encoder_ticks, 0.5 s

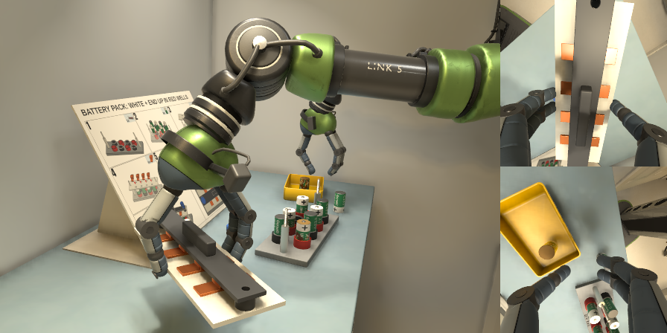R joints 12 -8 108 -11 -73 -158, 431 -304 95, -15 9 -98, -82 54 18, 38, tips 0 -28 145, 12 27 147, -12 27 147. L joints -2 25 69 -24 -61 -142, 684 236 123, 0 0 -100, 86 51 0, 74, tips 0 46 145, 12 -45 147, -12 -45 147. Torso joints 840. Base. Camera 642 675 348, -3 -97 -25, -100 2 4
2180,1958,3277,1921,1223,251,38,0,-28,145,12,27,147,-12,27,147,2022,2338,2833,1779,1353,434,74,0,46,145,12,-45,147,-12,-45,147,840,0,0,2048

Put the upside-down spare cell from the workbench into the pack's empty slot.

2102,1890,3294,1952,1268,206,38,0,-28,145,12,27,147,-12,28,147,2022,2339,2833,1779,1352,433,59,0,23,142,12,-24,145,-12,-25,145,840,0,0,2048
